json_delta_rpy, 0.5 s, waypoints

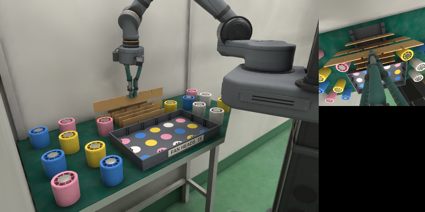R 551 68 111, 6 -2 -100, 15 -99 3, 7. Base. Camera 10 747 389, 48 -80 -36, -86 -51 -1

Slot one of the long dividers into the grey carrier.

{"arm": {"position": {"x": -179.2, "y": 67.9, "z": -11.2}, "rotation": {"roll": 1.0, "pitch": 3.6, "yaw": 0.1}, "grip": 0.00}}
